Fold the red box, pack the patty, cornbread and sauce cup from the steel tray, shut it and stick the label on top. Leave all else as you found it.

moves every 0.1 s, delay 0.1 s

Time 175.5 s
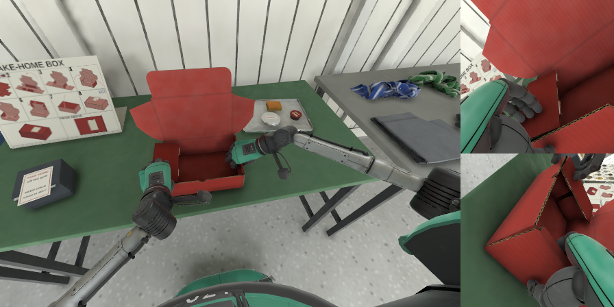C551 R514638349492593536401497486004t516541622i521560624m504562624r488563621l473563610e601575285 L455623323481591538526542413047t515485624i521422625m504422625r487421622l472420609e413602221 E489546

R498503498518501503500
R498503500518500503500t502514494i499492497
R498504501517500503500m501499499
R498506501518501503500i500493498 Lt500499500m500508499
R499508501515500502500t498516493i500495498r500498500 Lt500499501
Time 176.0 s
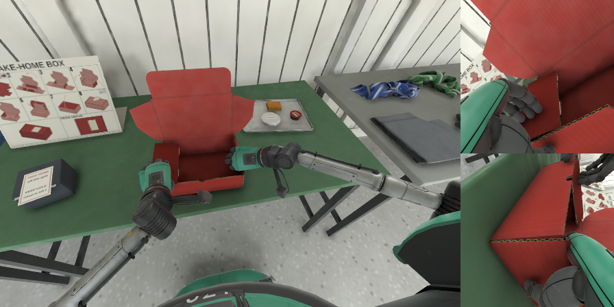C550 R513637350489576564401496487006t520538623i520558624m505561623r488561621l473563610e607577277 L455623324481590538526542413047t515484624i521422625m504422626r487421622l472420609e414602221 E489546

R500509500510499501500t498517493
Lm500508499
Rr500498499
hold
R499508501501498500500t499525488i500492497m500499499r500497499 L498506500t500502500i500497500m500505500r500497500l500497500
R496506503494497497500t499526487i500491496m500498499 L496502501496502498500t500503500m500504500
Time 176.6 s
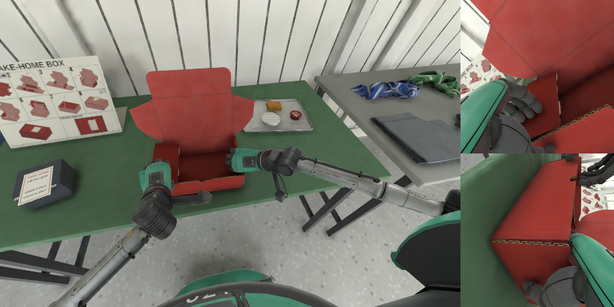C551 R513636350490574566401497487006t520538623i521558623m505560623r488560621l473563610e606578276 L455623324481590538526542413047t515484625i521422625m504422625r487421622l472420609e413602221 E489546

R494504503493497497500t500528487i500489497m500497500l500498500 L494498502495503498500t500506500i500495500m500501500r500495500l500495500
R495503502497498499500i499489496m500497500 L494494503496504498500
R497502500t502525488i499488496 L494491502496504499500i500496500m501497500r500497500
Rt503525488i499487495r500496499 L494490501497505499500t500503499i500497500m501494500r500497500l500497500
L491490500495508497500t500503499i500496500m501492500r500496500l500497500
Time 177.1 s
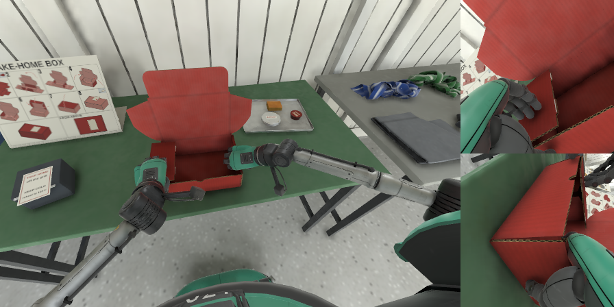C551 R512637350491580559401500485004t517540623i520559624m505560623r487560621l473561610e605577279 L453621323484593534523537410055t515490625i521417625m504422625r487416622l472414609e410600221 E489546

Rm500496498 L487488499493514495500t500503499m500492500l501499500
L484487499492519494500t500502500i501497500l501499500
L483489499492521494500
L482492499493521494500t500504500i501496500m499496500r500496500l500497499
L481494499494522494500t500504500i500496500l500497499
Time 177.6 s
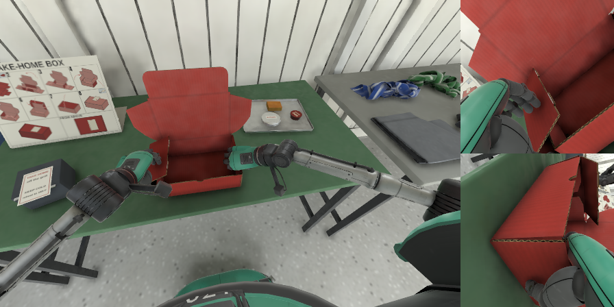C551 R511637350491580560401500485004t517540623i520559624m505560623r487560621l473561610e605577280 L447615322501597524497524403066t515494624i521412625m505413625r487412622l473410609e392584220 E489546

L481496500495522494500i500496500
Rt504525488 L481498502496522494500m500499500
L480500503497522495500i500500501
L479501504500522496500i500501500
L480502506502522497500i500502500
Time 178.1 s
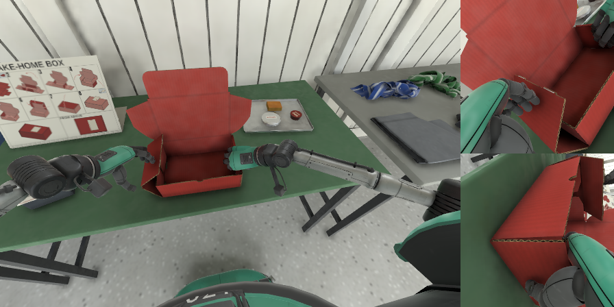C551 R511637350491580560401500485004t518540623i520559624m505560623r487560621l473561610e605577280 L438614322516598513461518410074t515497624i521407626m504409625r487409622l473408608e381566220 E489546

L482504506503523497500
L484505507505522496500i500501500
Rt505525488 L486506507507521494500
L489507507510519493500
L490508507511518492500
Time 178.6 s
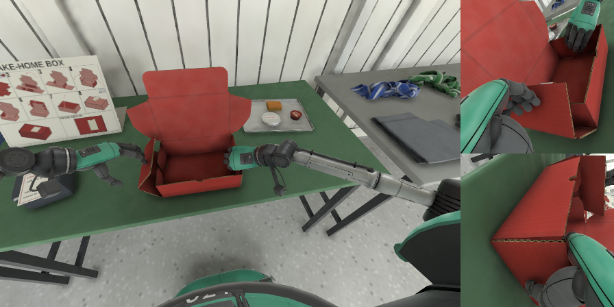C551 R511637350491580560401500485004t518540623i520559624m505560623r487560621l473561610e605577280 L430615325527596512434527430073t515497624i521409625m504409625r487409622l473407608e382569223 E489546

L493509507512515490500
L497509508513509488500
L500510507513505486500
L501510507512504486500
L506509508512503487500t500496500i500501500m500501500r500502500l500502501
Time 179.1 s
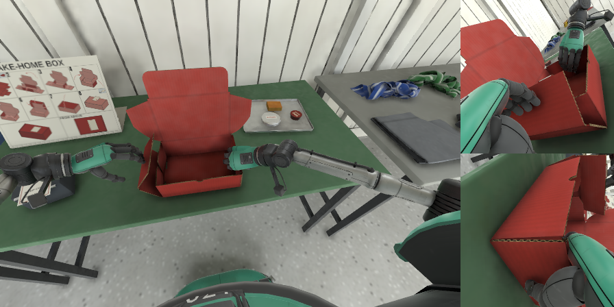C551 R511637350491580560401500485004t518540623i520559624m505560623r487560621l473561610e605577280 L428619330551582526430557457073t515497624i521409625m504409625r487409622l473407608e393584228 E489546

L513507510511502487500t501491500i500503500m500502500
L520504510508501489500t501487500i500506500m500504500
Rt506525488 L525501511505501491500t500501500i500501500m500501500
L526500511502502496500t499501500i500503500m500504500r500504500l500503501
L525501510500503501500i500502500l499501500
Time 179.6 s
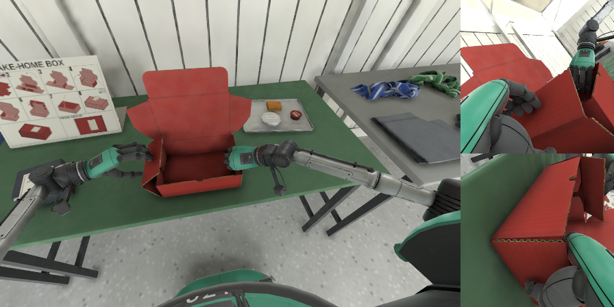C551 R511637350491580560401500485004t518540623i520559624m505560623r487560621l473561610e605577280 L438621335567565535442576469062t515490624i521413625m504412625r487410622l473409609e403593234 E489546

L520501507498504505500t500497500i500505500m500505500r500505500l500504500e500497511
L515501504497505506500t500496500i500502500m500501500r500504500l500504500e496494511
Re501498502 L510502502497506507500t501487500i500505500m500502500r500506500l500506500
L509502501496506508500t501476497i500511499m500506499
L509502502496506509500t501481497i500510499m500505499r500504500l500503500
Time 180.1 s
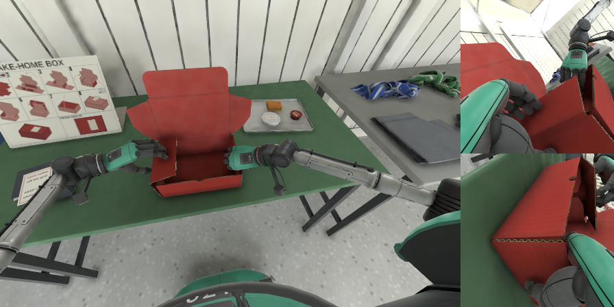C551 R511637350491580560401500485004t518540623i520559624m505560623r487560621l473561610e605576280 L446622337564572528434570471055t515487624i521417625m504416625r487417622l472416609e402591239 E489546

L509502502496507512500t501490498i500508499m500506499r500504500l500503500
L510503501495508514500t501500500i500503500m500502500r500506500l500506500
L511504501495508516500
L511504501495507517500t502496500i500499501m500500501
L510506502496505518500t503494500i500498501
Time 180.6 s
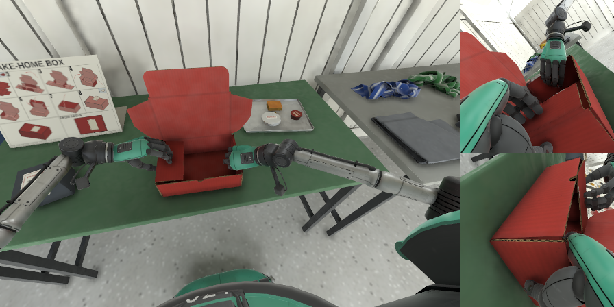C551 R512637350491580560401500485004t518540623i520558624m505560623r487559621l473561610e605576280 L449623338546588514416548476042t514481624i521426625m504423624r487425622l472424609e400585247 E489546

L509507502496504518500
Rt507525488i500487495 L509508502497504519500
L509509503498504519500
L509512503499504518500t501491499
L508517503501504516500t500489499i500501500
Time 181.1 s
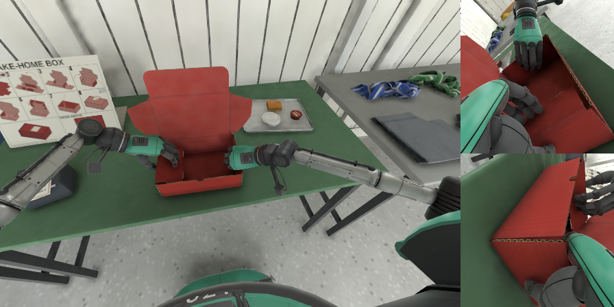C551 R512637350491580560401500485004t519540623i520558624m505560623r487559621l473561610e605576280 L450627338514599506403515481046t516484624i521424626m504422625r487426622l472424609e400580255 E489546

L506524502504503514500t499487498i500502499m500501499
L504525502506502510500t499485498m500501500
L503519501507501505500t500484498i500502500m500501500
L501512501506501501500t501483498i500502500m500501500
L500507500505501500500t501482497i500503500
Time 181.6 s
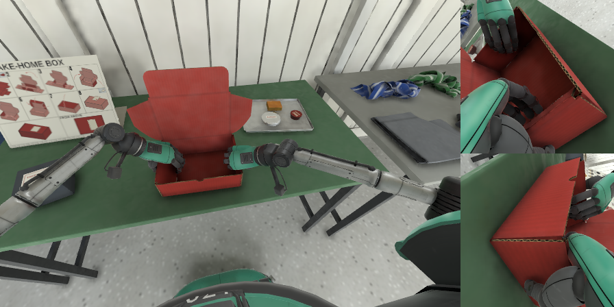C551 R512637350491579560401500485004t519540623i520558624m505560623r487559621l473561610e605576280 L450636340496599514401498484044t515484624i521425625m504424625r487426622l472424609e401581254 E489546

L500505500504500500500i500504499m500502500e496499495
L501503500503500500500t501484497i500505499
L501502500503500499500t501484497i500505499
L500502500503501499500t501481496i499508499m500504499r500503500l500503500
L499502500503501499500t501480496i499509499
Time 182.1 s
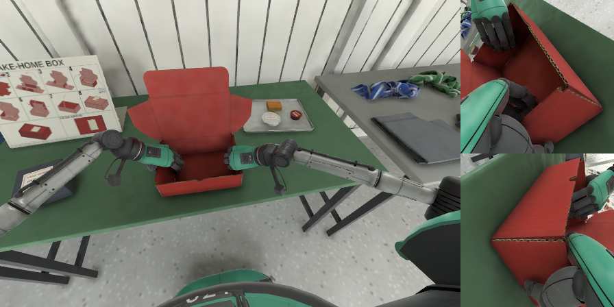C551 R512637350491579560401500485004t519540623i520558624m505560623r487559621l473561610e605576280 L449637340495598520401498484037t515478624i521426625m504426625r487426622l472424609e398580252 E489546

L499502500503500499500t501480495i499511498m500504499r500503500l500503500
L500502499503500499500t501480495i500511498m500504500r500503500l500503500
L500502500503500499500t502480495i500512498m500504500
L500502500502500498500t502479494i500513497m500505499r500502500
L500501500502500498500t502478494i500514497m500505499r500502500l500502500
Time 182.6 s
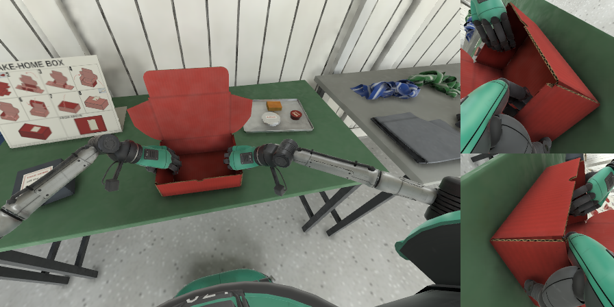C551 R512637350491579560401500485004t519540623i520558624m505560623r487559621l473561610e605576280 L448637340496597525401500484029t515473623i521428625m504429625r487431622l472429609e397581249 E489546

L501501500502500498500t502477493i499514497m500506498r500502500
L501501500t502477493i499514497l500502500
Lt503476491i499515496m500506498r500502500l500502500
Lt503474491i500515496m500506499r500502500l500502500
Lt503474491i500515496m500506499r500502500
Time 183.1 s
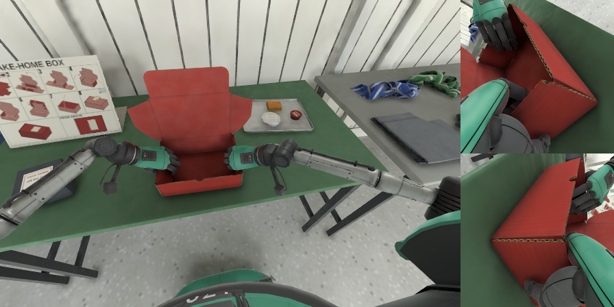C551 R512637350491579560401500485004t519540623i520558624m505560623r487559621l473561610e605576280 L447637339497596527401502484023t515470623i521432625m504432624r487433622l472431609e397581248 E489546

Lt503473490i500515495
Rt508524488i500486494m499497498
Li499514496
Li499513496
L504501500501501499500t503476491i499512497
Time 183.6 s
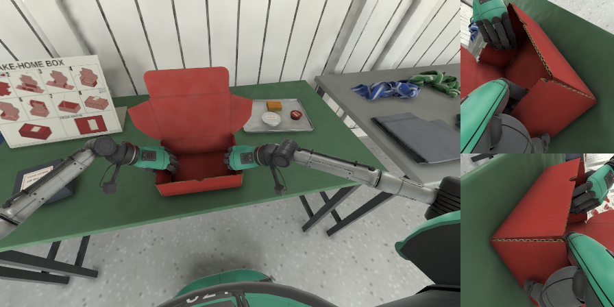C551 R512637350491579560401500485004t519539623i520558624m504559622r487559621l473561610e605576280 L447637339497596527401502484019t515468623i521435624m504435624r487435622l472432609e397581248 E489546

L503502499507500500500t503479492i499510497
L501502497514500501500t503480493m501503499
L500503497517500502500t502482494i499509497m501502499
L499503498518500502500t503483494
Rm501498499r501497499 L499503499518499502500t503485495m500502499
